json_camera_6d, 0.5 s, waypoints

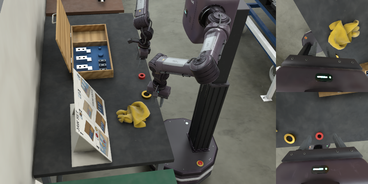R 6 -181 1966, -22 72 66, -15 -69 70, 74. L 99 59 1673, -4 72 70, -93 -28 24, 32. Base. Camera 1348, 5 -72 -70
{"right": {"position": [0.006, -0.181, 1.966], "rotation": [-0.964, -0.056, -0.260, -0.150, -0.694, 0.705], "gripper": 0.074}, "left": {"position": [0.099, 0.059, 1.673], "rotation": [-0.367, 0.636, -0.678, -0.929, -0.284, 0.236], "gripper": 0.032}, "base": [0.000, 0.000, 0.000]}

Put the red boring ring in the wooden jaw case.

{"right": {"position": [0.003, -0.181, 1.968], "rotation": [-0.964, -0.055, -0.258, -0.149, -0.693, 0.706], "gripper": 0.074}, "left": {"position": [0.096, 0.058, 1.674], "rotation": [-0.367, 0.635, -0.680, -0.929, -0.283, 0.238], "gripper": 0.032}, "base": [-0.034, 0.017, 0.009]}
